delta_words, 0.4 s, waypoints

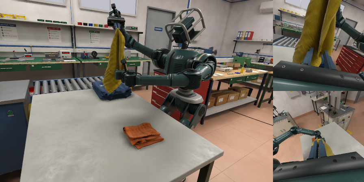R -119 -50 998, 22 51 -83, -97 0 -26, 5. L -90 199 942, -35 0 94, 94 -1 35, 34. Base. Camera 1274, 2 33 94, 100 -6 0

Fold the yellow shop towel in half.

R right 0 tipaway 0 close 5 L right 0 tipnear 1 ccw 1 close 34 B500500500
